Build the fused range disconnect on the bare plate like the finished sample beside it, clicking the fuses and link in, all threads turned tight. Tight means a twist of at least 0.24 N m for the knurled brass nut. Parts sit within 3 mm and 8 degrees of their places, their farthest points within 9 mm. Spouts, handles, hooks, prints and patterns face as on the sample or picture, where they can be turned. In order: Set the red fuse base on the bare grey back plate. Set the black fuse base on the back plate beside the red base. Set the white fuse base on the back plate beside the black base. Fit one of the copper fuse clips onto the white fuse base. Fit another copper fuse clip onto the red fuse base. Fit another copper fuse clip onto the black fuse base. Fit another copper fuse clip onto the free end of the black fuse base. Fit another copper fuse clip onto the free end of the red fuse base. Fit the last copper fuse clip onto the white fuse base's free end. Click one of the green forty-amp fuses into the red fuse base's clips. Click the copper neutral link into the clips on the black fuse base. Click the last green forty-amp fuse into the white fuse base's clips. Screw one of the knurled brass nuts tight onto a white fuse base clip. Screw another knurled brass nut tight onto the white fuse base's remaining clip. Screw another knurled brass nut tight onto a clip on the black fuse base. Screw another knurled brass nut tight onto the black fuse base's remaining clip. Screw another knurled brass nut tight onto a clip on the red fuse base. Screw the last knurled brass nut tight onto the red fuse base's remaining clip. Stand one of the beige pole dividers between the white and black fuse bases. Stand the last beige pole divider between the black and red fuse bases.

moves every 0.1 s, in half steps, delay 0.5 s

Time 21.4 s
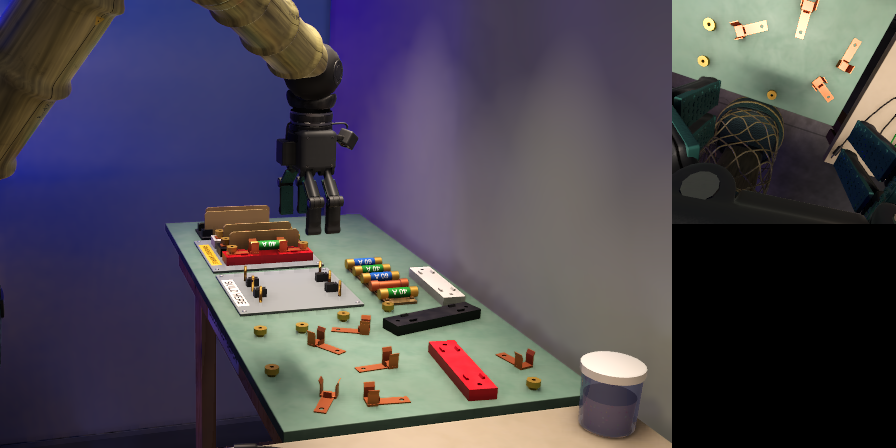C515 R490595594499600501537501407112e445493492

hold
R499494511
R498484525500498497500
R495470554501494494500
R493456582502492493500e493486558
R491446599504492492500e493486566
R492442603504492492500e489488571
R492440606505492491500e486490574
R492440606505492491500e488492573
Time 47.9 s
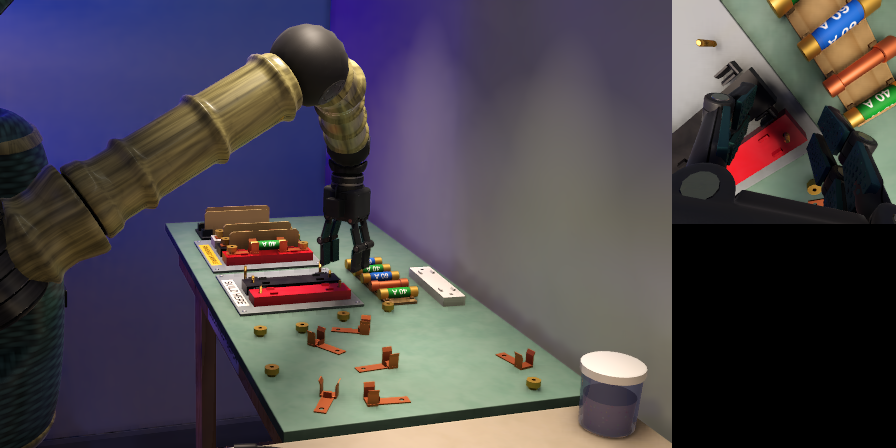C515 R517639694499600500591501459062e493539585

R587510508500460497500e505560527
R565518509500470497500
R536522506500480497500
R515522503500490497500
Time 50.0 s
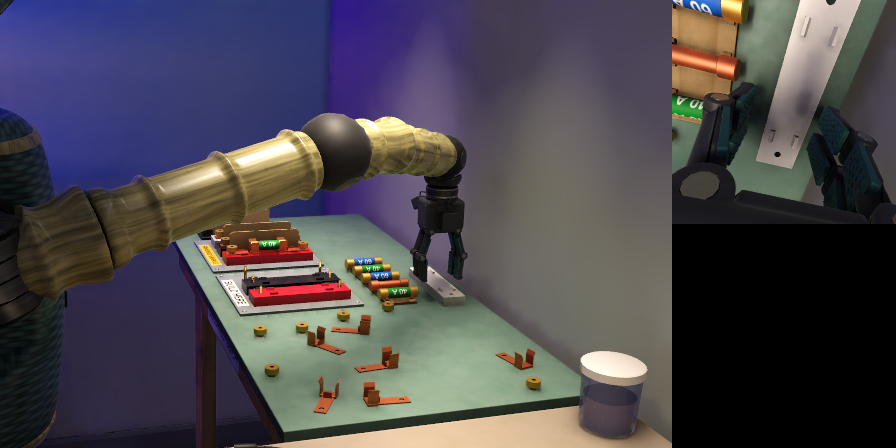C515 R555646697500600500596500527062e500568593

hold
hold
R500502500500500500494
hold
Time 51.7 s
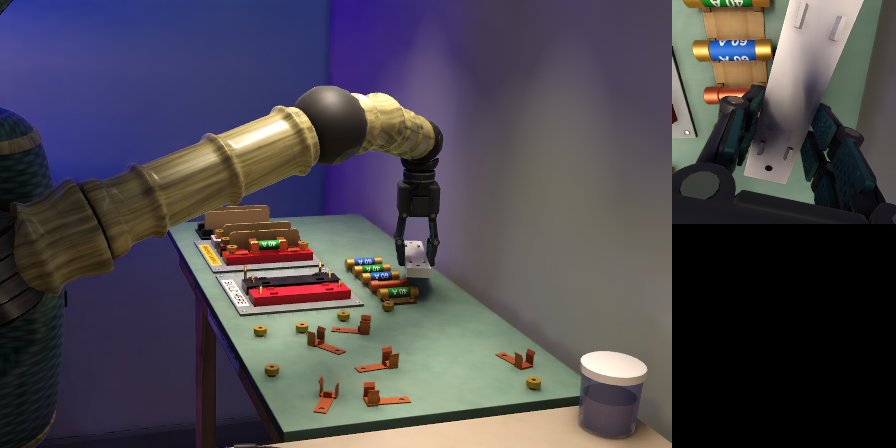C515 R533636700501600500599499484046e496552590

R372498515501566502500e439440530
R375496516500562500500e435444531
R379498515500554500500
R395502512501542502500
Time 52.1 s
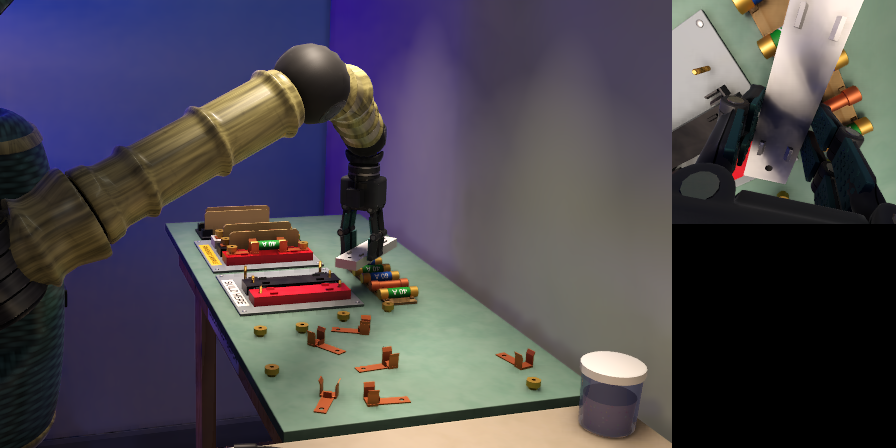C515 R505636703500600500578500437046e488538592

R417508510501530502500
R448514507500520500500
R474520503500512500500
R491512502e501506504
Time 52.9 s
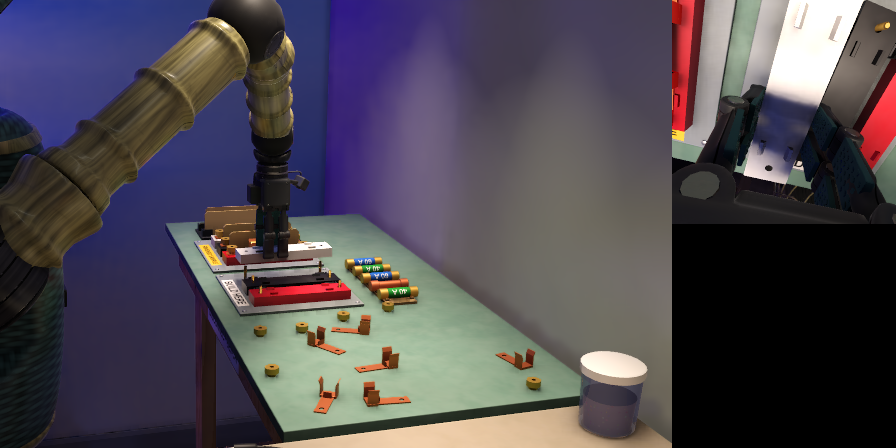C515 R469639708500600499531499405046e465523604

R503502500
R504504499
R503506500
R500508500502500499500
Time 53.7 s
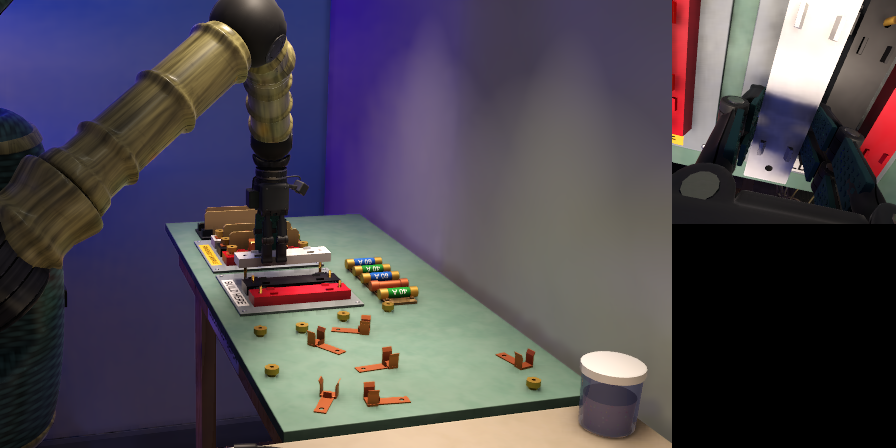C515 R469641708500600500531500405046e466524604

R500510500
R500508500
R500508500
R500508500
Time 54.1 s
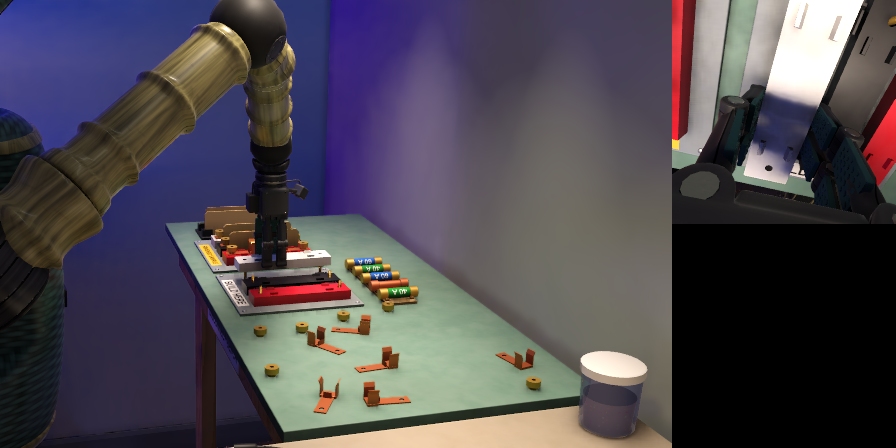C515 R469644708500600500531500405046e466525604

R499510498
R499508498
R500508500
R500508500
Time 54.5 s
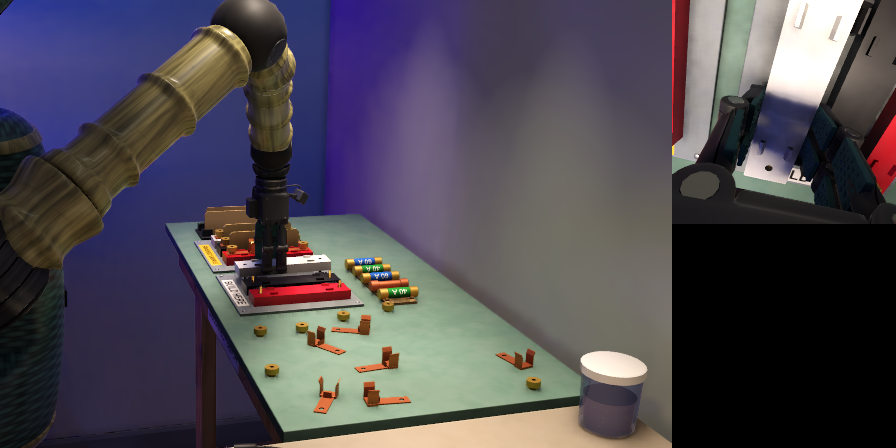C515 R469646708500600500531500405046e467526605

R500510500
R500508500
R500498500
hold
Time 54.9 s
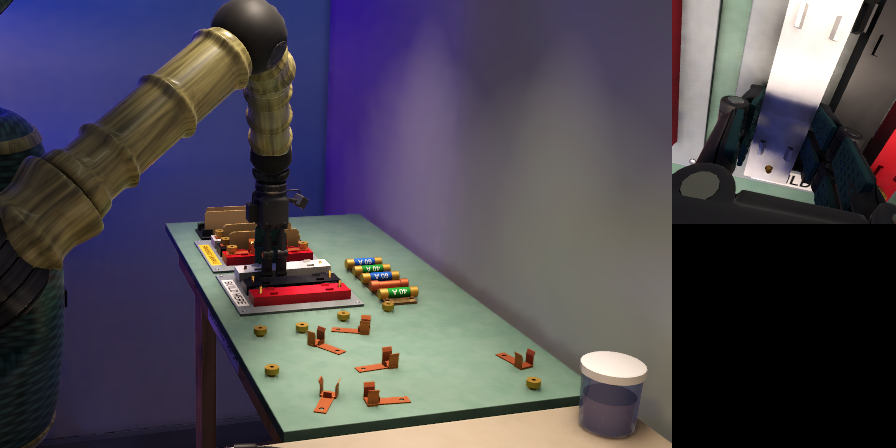C515 R469649708500600500531500405046e467527606

hold
hold
hold
hold
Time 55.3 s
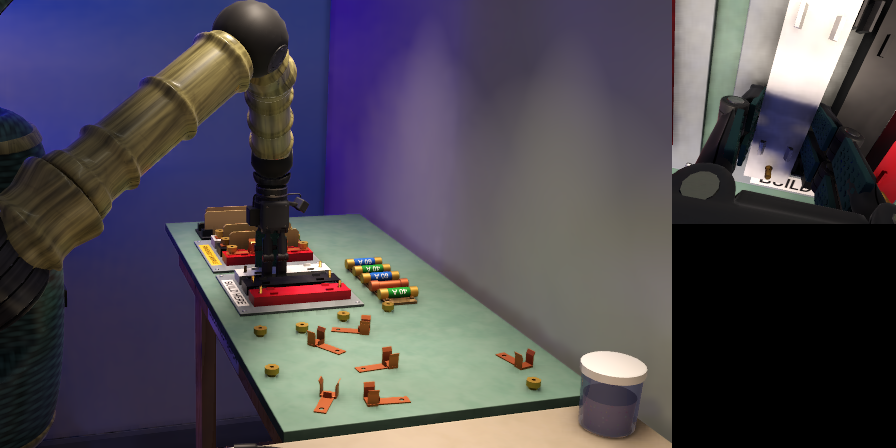C515 R469650708499600500531500405046e467528607

R499498498500500500510
R497500500500500500505
hold
hold
R500498500
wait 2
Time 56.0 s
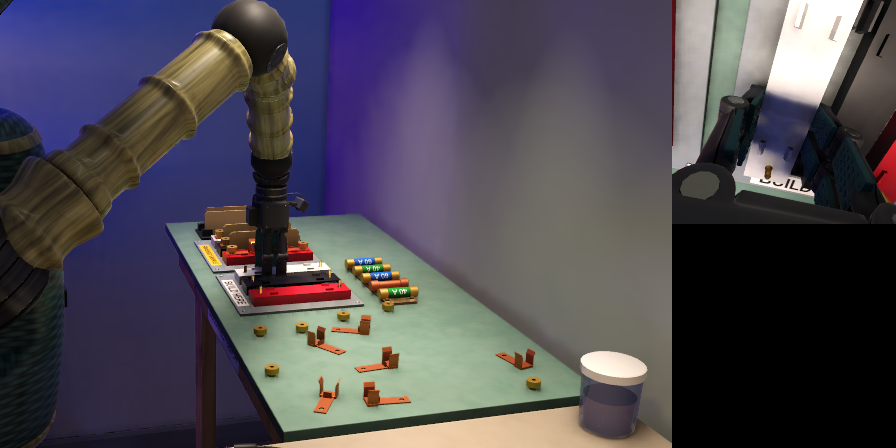C515 R469650708499600500531500405046e467528607

R500490500
R500474500500500500497
R513458481500502500500
R531450453500508500500
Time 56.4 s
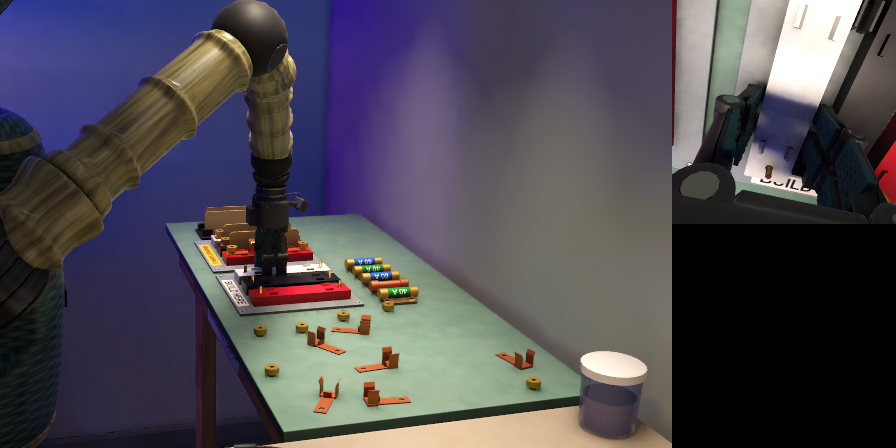C515 R469649708500600500531500405051e467527607

R552462428500512500500e523458434
R562482412500516500500e532464429
R565496406500518500500e532470429
R567498405500520500500e528472430
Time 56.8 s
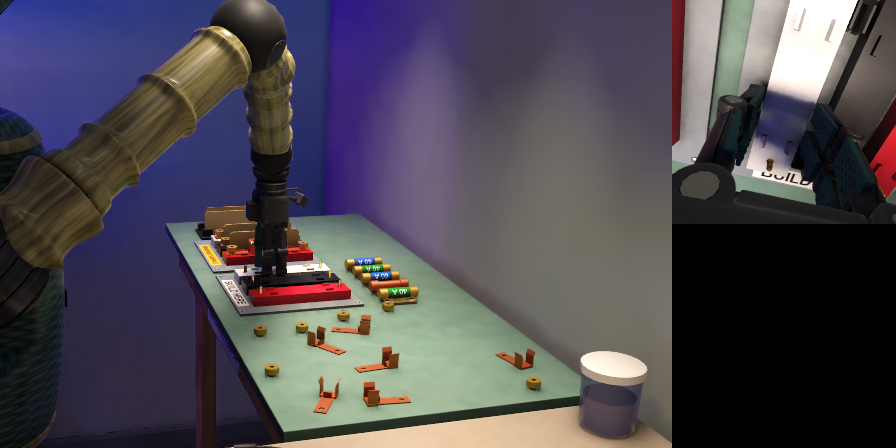C515 R471643705500600500530500405048e466524604

R565500404498520501500e526476431
R568498404497520500500e523476431
R568498404499520498500e522478432
R565500404500520500500e520482431
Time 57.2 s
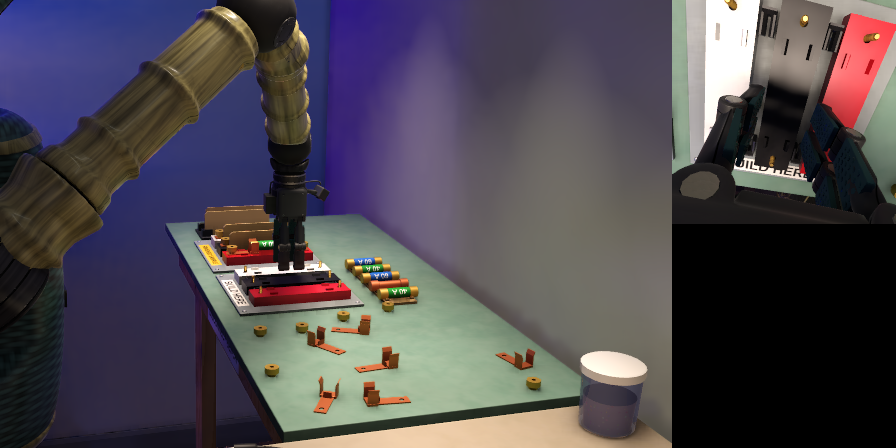C515 R483639688500600501519501402048e472515589

R565498406498518501500e519484432
R563500411497516500500e519488435
R554504421499514498500
R544510434499510498500
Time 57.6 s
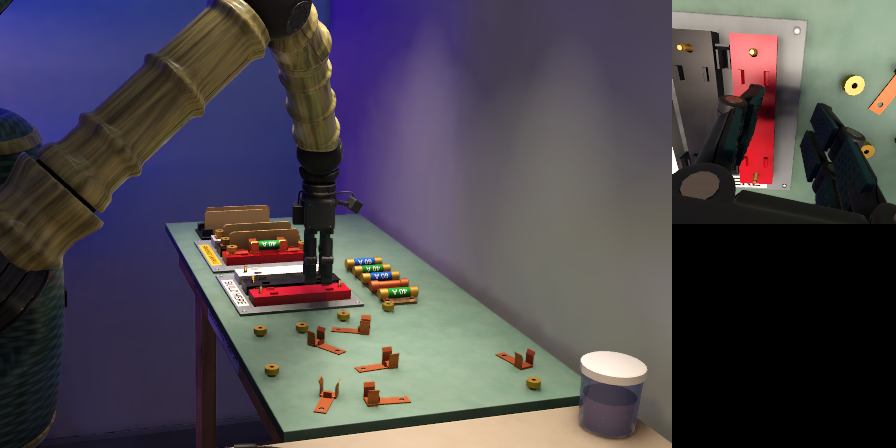C515 R497639668500600501504501400048e477510573

R529516457500506500500
R516520479500504500500
R506518492
hold
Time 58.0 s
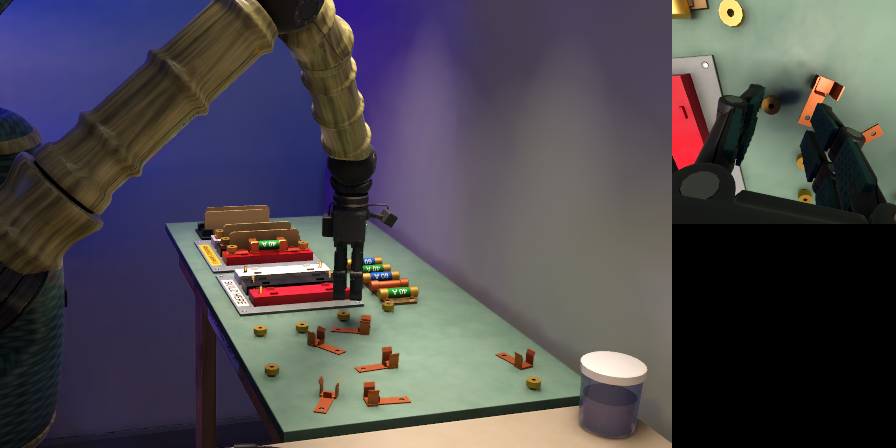C515 R511640648500600501492501400048e482508559

hold
hold
R500500500
R501508502
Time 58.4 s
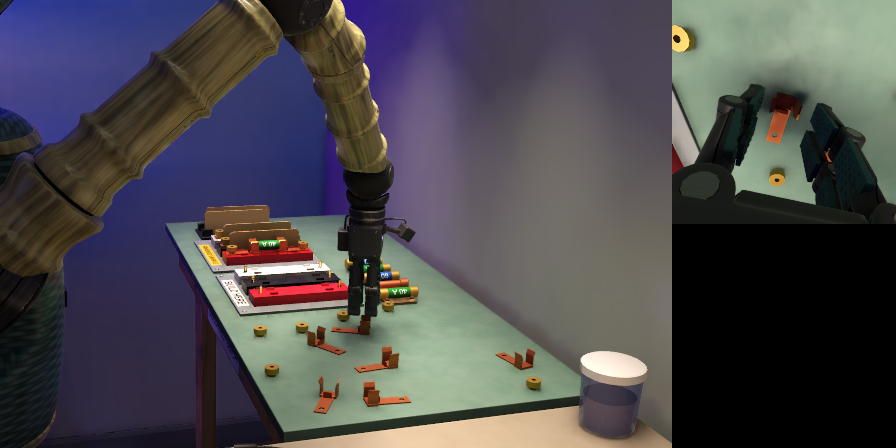C515 R515644642500600501488501401048e484508556

R501518502
R503524500e512516508
R501524502500500500479e511516507
R500514500e505510506
R500504500e503502503
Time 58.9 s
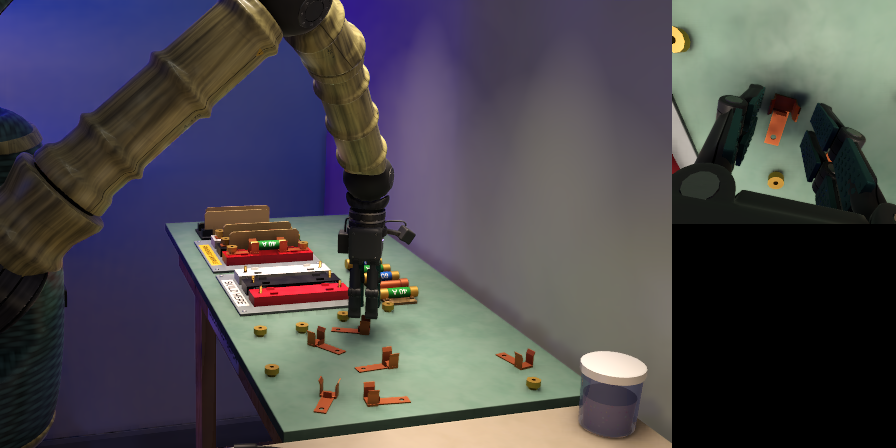C515 R515645642500600500488500401048e484509557

R500500500e501500502
Re501502502
hold
hold
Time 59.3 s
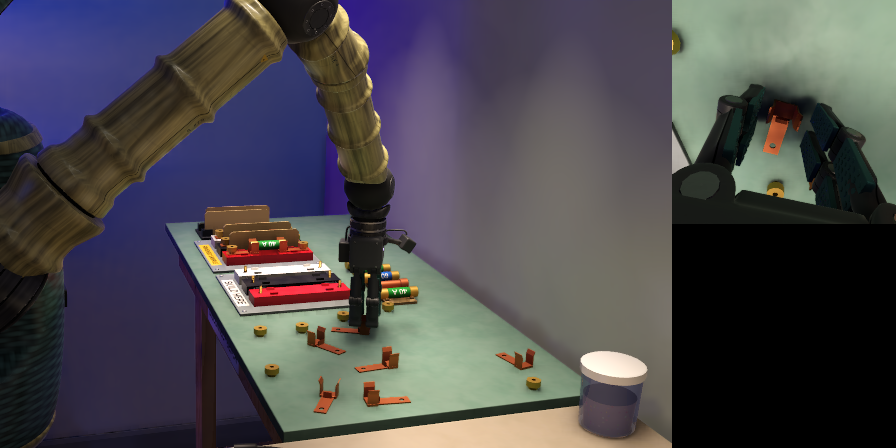C515 R515649642500600500488500401034e485511558

hold
hold
R498482501
R495462507500498500500
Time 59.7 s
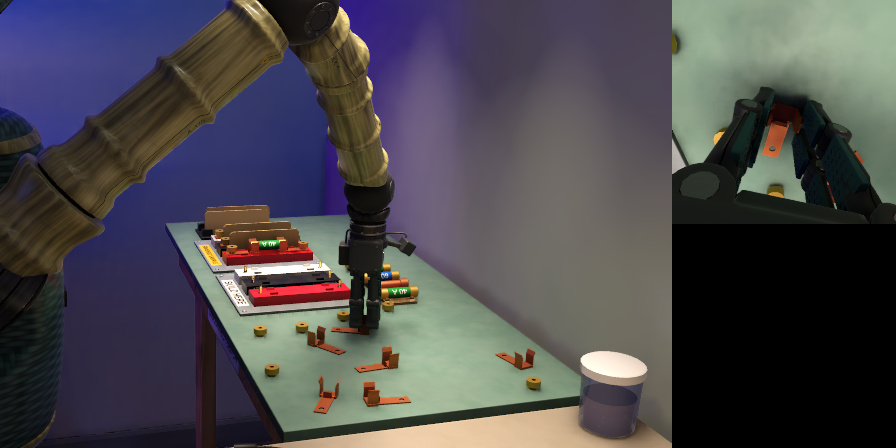C515 R516649642500600500488500401030e486511558

R479442525500494500500
R464434548498490501500e476480509
R448446572497486500500e476488530
R437468589500484500500e477498553
R429488596500482500500e477508566
R430496597500480500500e480516569
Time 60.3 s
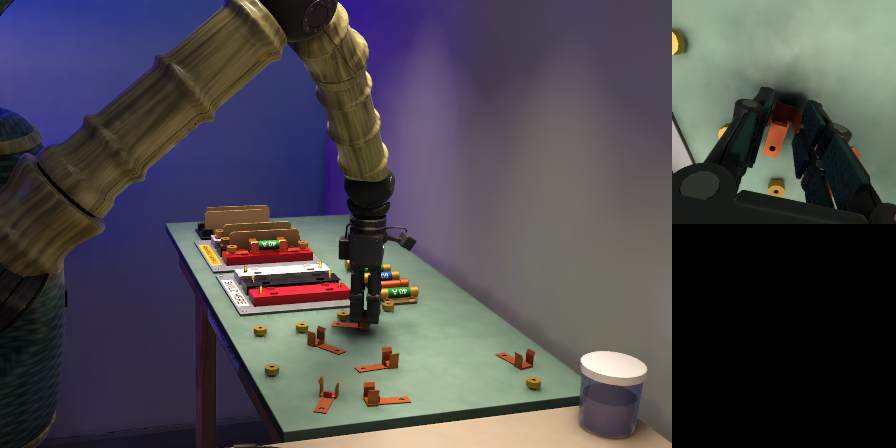C515 R514642644500600501490501400030e483508557

R429500596501480502500e480518569
R427500597501480502500e478520570
R429502596502480499500e476524572
R430500595502482499500e474526571
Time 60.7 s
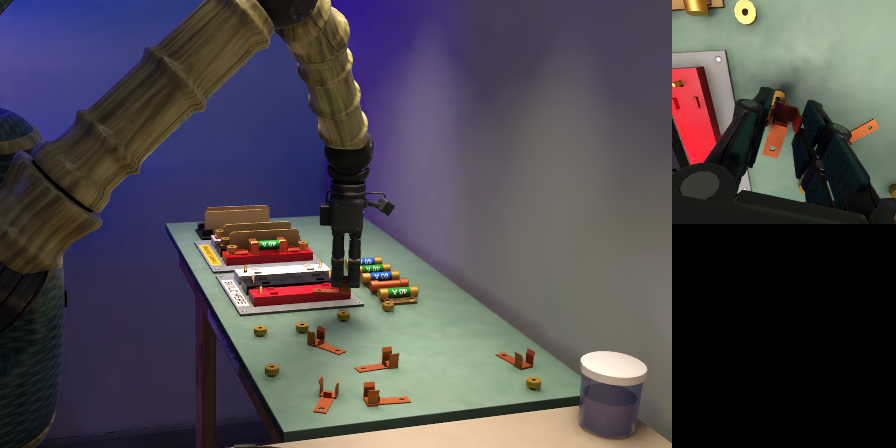C515 R503634660500600500500500400030e477507567

R432500593501484502500e472528570
R434502589501486502500e471528568
R443506576503488500500e475526557
R456512560502490499500e480526548
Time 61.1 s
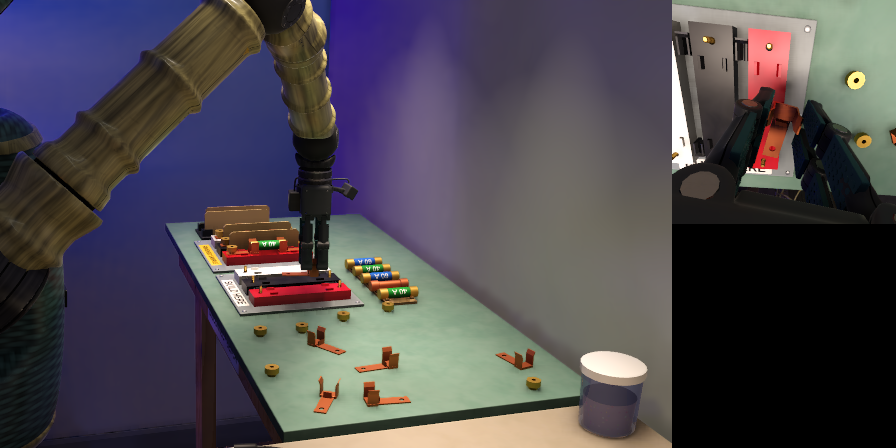C515 R486634683500600499518499402030e472512583

R473516536
R487518516501498502500
R497512505
hold
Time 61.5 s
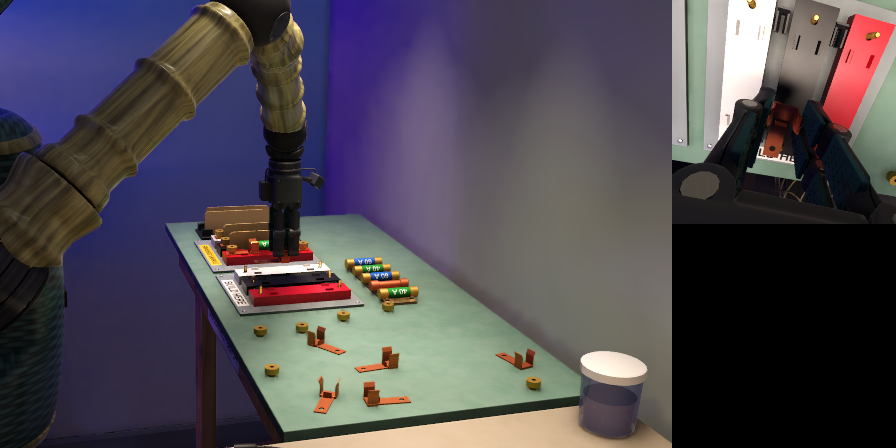C515 R472634702500600499528499404030e466518598

hold
R499500498
hold
hold
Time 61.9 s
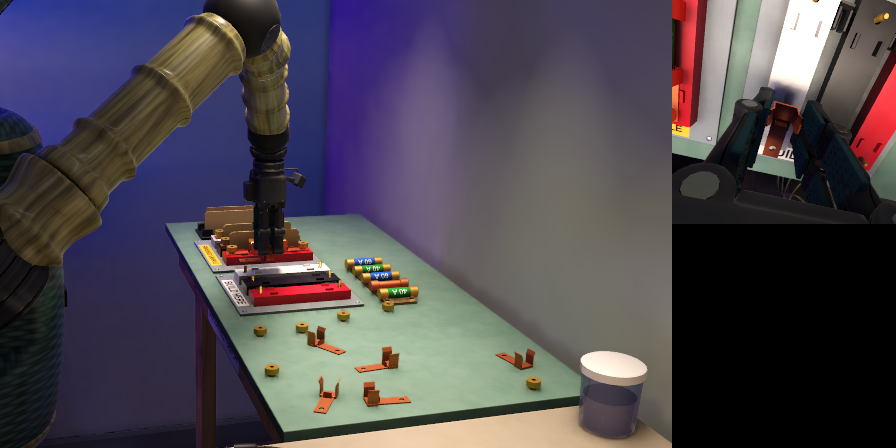C515 R468638707500600500531500405030e465521603

R502500499
hold
hold
hold
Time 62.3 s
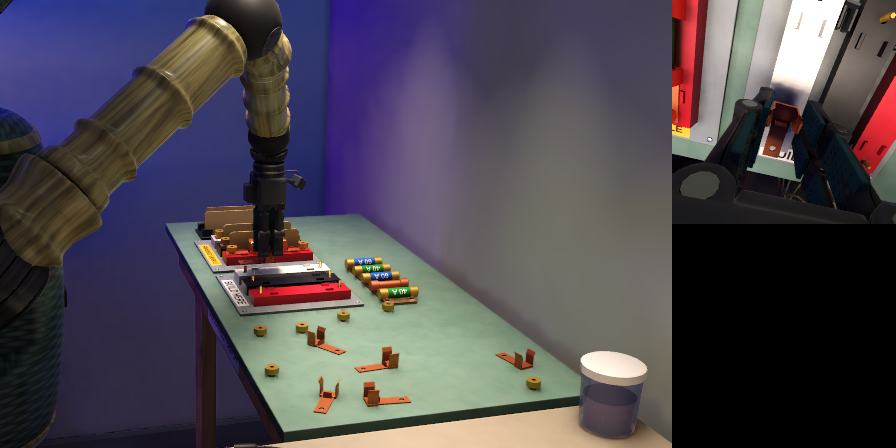C515 R468638707500600500531500405030e465521603

R499502498
R499504498
R500506500
R500508500
R500510500
R500510500
R500508500
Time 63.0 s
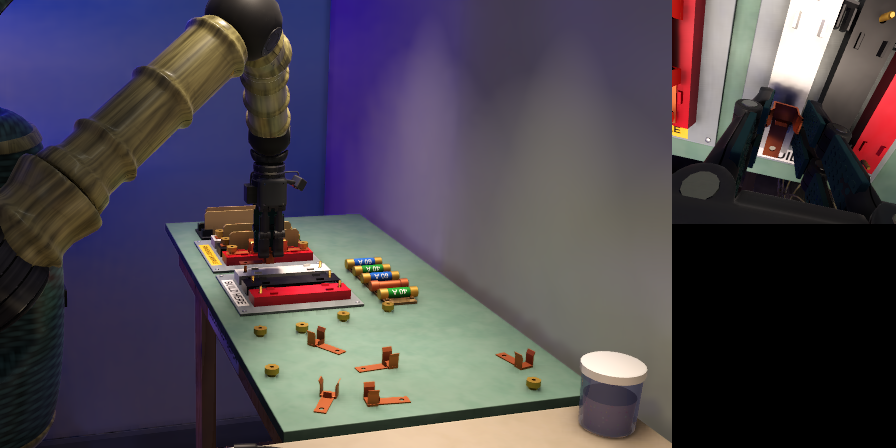C515 R468638707500600500531500405030e465522603

R500508500
R500508500
R500508500
R500510500
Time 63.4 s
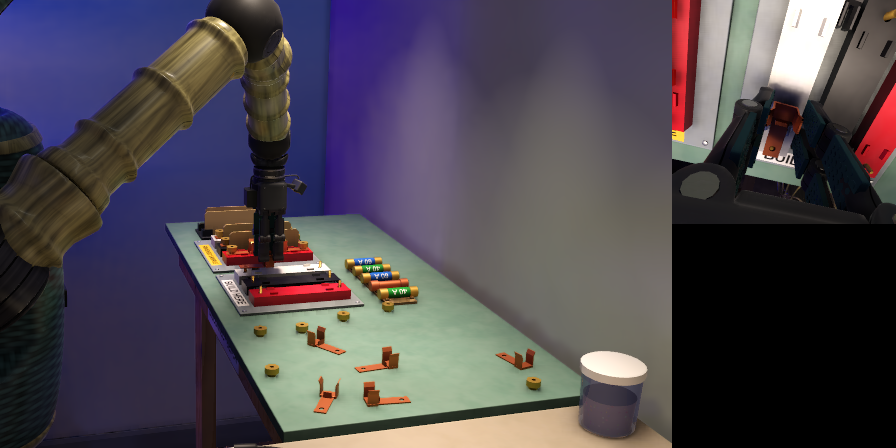C515 R468641707499600500531500405030e465523604

R500510500
R500500500
hold
hold
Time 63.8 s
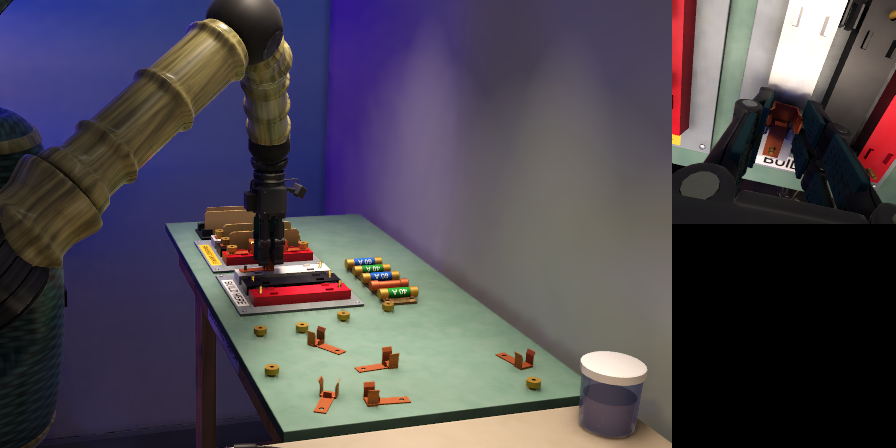C515 R468642707500600500531500405030e465523604

hold
hold
hold
R500500500500500500510
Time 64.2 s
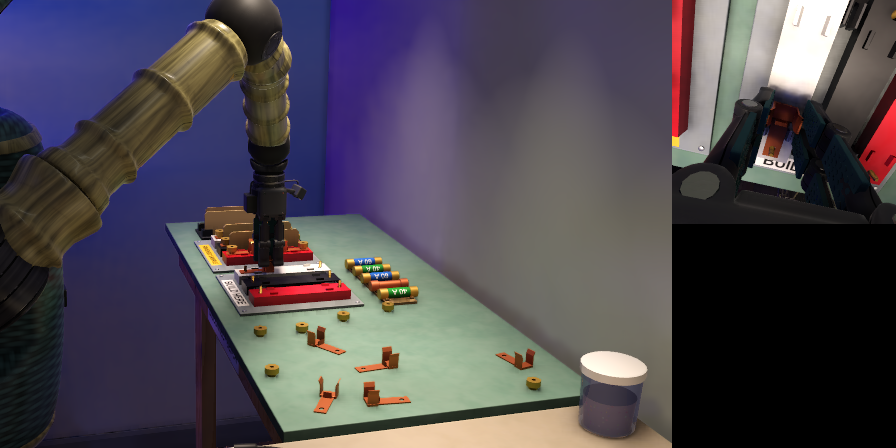C515 R468643707500600500531500405030e465523605

hold
hold
hold
R499496498
R499480498
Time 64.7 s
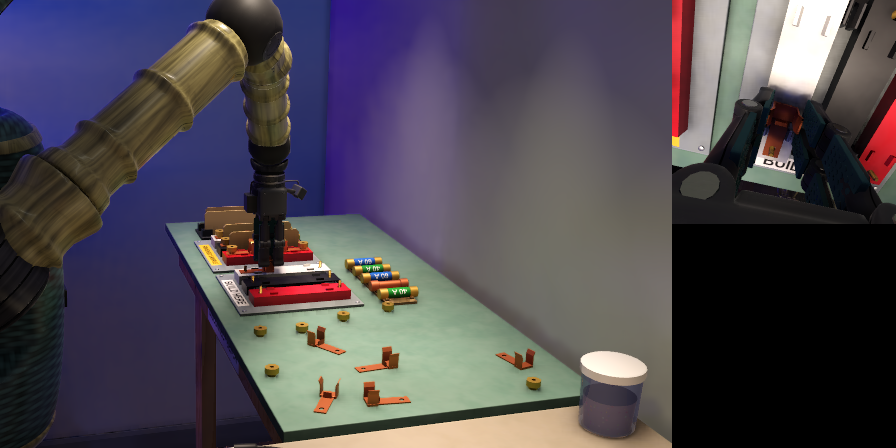C515 R468643707500600500531500405040e465523605

R505464496500502500507
R529454476500510500500
R557456450500516500500e519466448
R577472430500522500500e530470439
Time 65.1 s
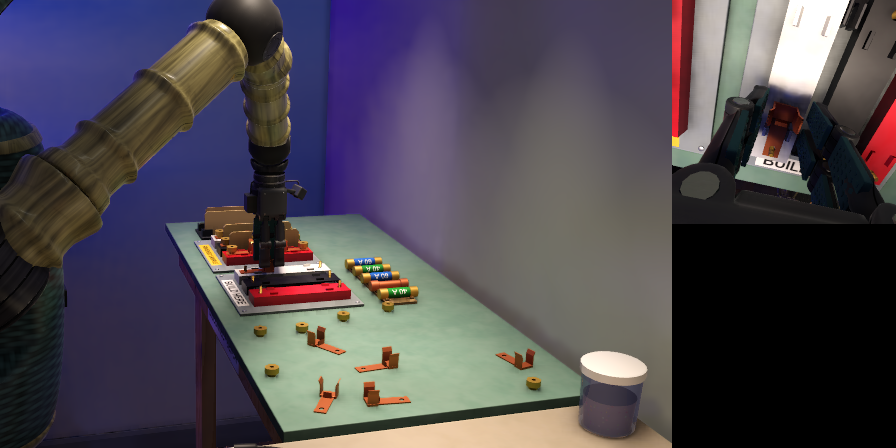C515 R468642707499600500531500405040e465523605

R588490421500526500500e534478438
R591498422500528500500e532482439
R592500420499530498500e529484442
R591498419499532498500e526486444
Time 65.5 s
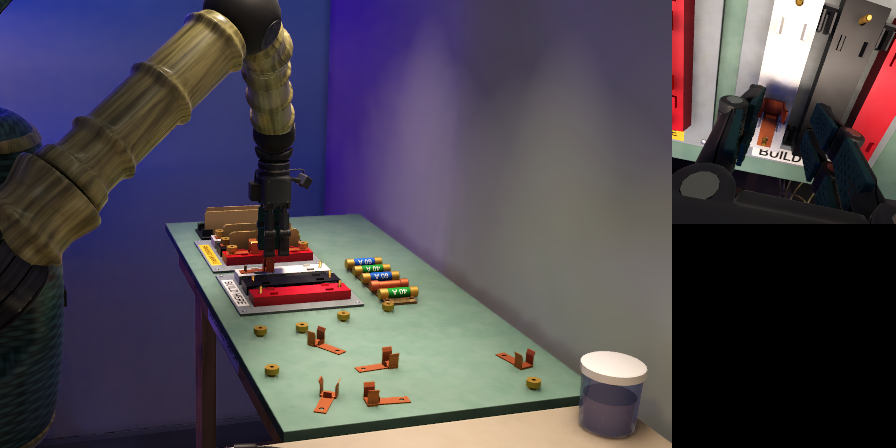C515 R474634702500600500524500403047e466517598

R591498419500532500500
R591498419500534500500
R591500419499536498500e521492451
R590500420499536498500
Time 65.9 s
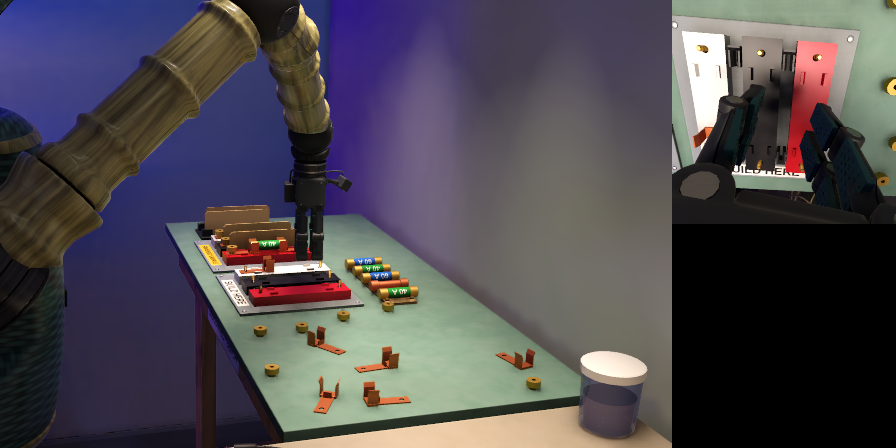C515 R496633682500600500501500400047e473513584

R591498419500538500500
R590498420500538500500e520498455
R590498420499536498500e521502456
R590500420499536498500e519504461
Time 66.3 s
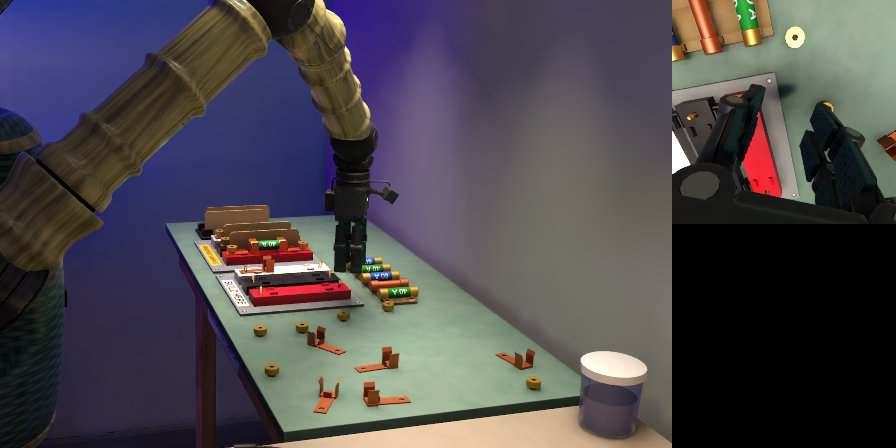C515 R516633665500600500474500403047e479511572

R591498419499536498500e520506462
R590498420499534498500e522510464
R590498420500534500500
R591500422500532500500
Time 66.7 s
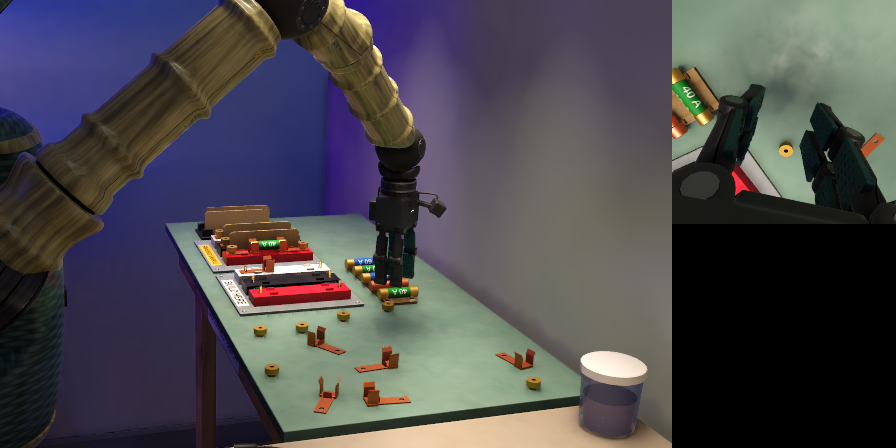C515 R536633647500600500448500414047e483510561

R590502420499530498500e524518467
R586510423499526498500
R583520428499524498500
R565534443499518498500
